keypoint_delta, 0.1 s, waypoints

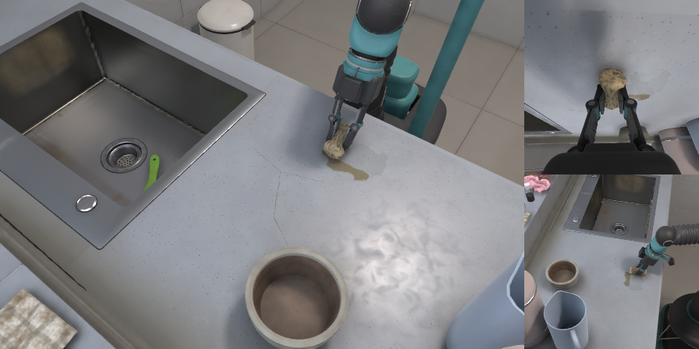R 144 574 520, -18 94 -29, 85 -1 -53, 19. Camera 1396, 0 80 60, 100 0 0

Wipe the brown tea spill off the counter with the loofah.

R463501509502500498494501503
